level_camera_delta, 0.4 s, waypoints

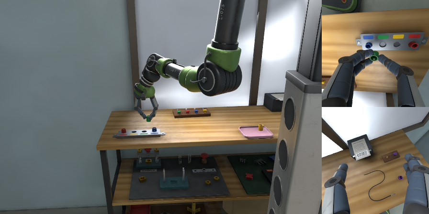R 676 292 1115, 19 71 68, 96 0 -27, 126, tips 0 -75 146, 12 74 147, -12 74 147. L -71 407 1021, 7 100 3, -99 7 10, 10, tips 0 15 145, 12 -13 147, -12 -13 147. Base. Camera 494, -1 34 94, 100 3 0

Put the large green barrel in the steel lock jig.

R500500500 L477539492494492497490t500497499i500501499m500501499 B500500500
